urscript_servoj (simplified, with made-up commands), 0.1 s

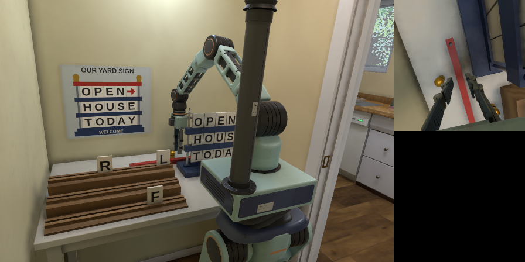R joints -1 51 8 84 -9 45 -79, 597 64 83, -1 0 -100, -100 -3 1, 38. Torso joints 435. Base. Camera -571 482 572, 87 -39 -30, -39 -92 6
servoj([-0.0207, 0.8987, 0.1422, 1.4679, -0.1617, 0.7926, -1.3752])
rq_move(185)
set_torso([0.435])
set_base([0.000, 0.000, 0.0000])

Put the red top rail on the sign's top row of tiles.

servoj([-0.0293, 0.9036, 0.1415, 1.4649, -0.1618, 0.7906, -1.3674])
